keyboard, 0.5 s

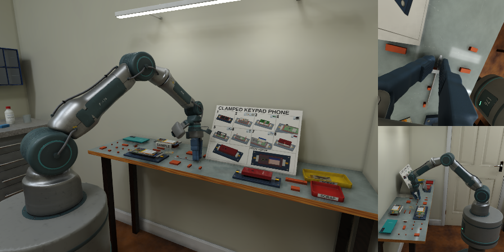R 40 386 1005, 6 96 -28, -44 -22 -87, 14. Base. Camera 405, 0 22 98, 100 -1 0

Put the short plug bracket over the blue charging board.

> r21 x2
